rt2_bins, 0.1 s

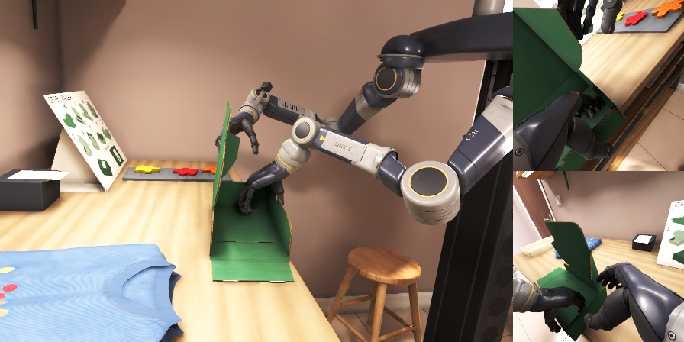R 513 -266 157, -8 72 -69, 98 18 8, 65, tips 15 7 124, 20 87 125, 4 87 125, -12 87 121, -28 89 109. L 478 -162 19, -10 -7 -99, -89 46 5, 62, tips 15 -7 125, 21 -86 125, 3 -80 124, -12 -87 122, -28 -89 109. Base. Camera 797 677 331, -32 -92 -23, -95 31 7

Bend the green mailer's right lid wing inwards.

0 131 137 129 122 125 139 85 128 128 128 128 128 128 128 128 128 128 128 128 128 128 128 128 128 128 128 128 128 85 128 128 128 128 128 128 128 127 129 128 128 128 128 128 128 128 128 128
